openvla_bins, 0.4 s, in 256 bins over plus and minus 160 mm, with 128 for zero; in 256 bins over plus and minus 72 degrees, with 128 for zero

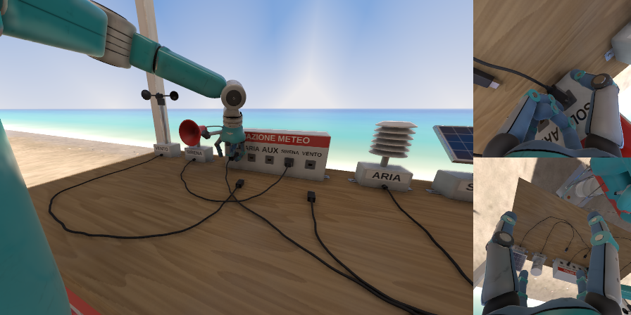R 331 -257 -59, 0 96 30, -72 -21 66, 126, tips 0 -73 123, 72 0 123, 0 72 123, -72 0 123. L -15 -1 562, -2 81 58, -93 -23 29, 46, tips 0 45 123, -11 0 99, 0 -15 123, 17 0 78. Base. Head 44 17. Camera 227, 0 -95 -30

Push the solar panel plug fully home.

128 128 128 128 128 128 255 128 128 128 128 128 128 128 128 128 128 128 128 116 136 124 115 133 122 94 128 128 128 128 128 128 128 128 128 128 128 128 128 128 128 128 128
